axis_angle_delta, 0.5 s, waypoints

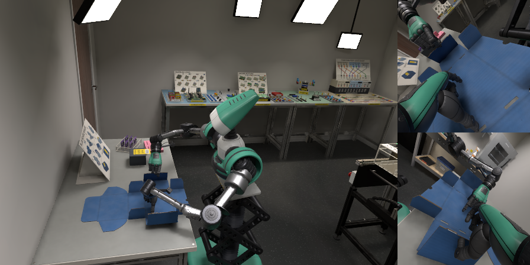R 441 -105 931, 3 14 -99, 10 98 15, 26, tips 16 17 107, 17 72 107, 6 44 74, -10 40 66, -21 39 60. L 486 92 863, 0 -1 -100, 19 98 -1, 71, tips 16 12 123, 16 -105 124, 7 -44 74, -9 -41 66, -21 -39 60. Base. Camera 599 1335 1845, -24 -89 -40, -97 23 7

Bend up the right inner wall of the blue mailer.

right position: 0.0 -6.8 1.7; rotation: 1.00 -0.09 0.02 17.1; gripper: 1.8; thumb: 0.1 0.5 0.0; index: 0.0 -0.2 -0.1; middle: 0.0 0.0 -0.2; ring: 0.0 0.1 -0.2; little: 0.0 0.1 -0.1
left position: 0.0 0.2 -1.3; rotation: 0.47 0.88 0.01 0.6; gripper: 5.6; thumb: 0.1 -1.4 0.3; index: 0.0 1.4 0.3; middle: 0.0 0.0 0.0; ring: 0.0 0.0 0.0; little: 0.1 0.0 -0.1
base: 0.0 0.0 0.0
